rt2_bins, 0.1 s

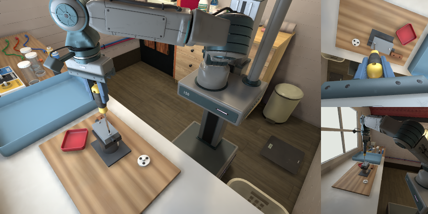R 618 -71 294, 0 1 -100, 35 -94 -1, 29. Camera 793 328 616, -54 -50 -67, -68 74 0

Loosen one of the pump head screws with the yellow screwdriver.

0 128 128 128 128 129 99 209
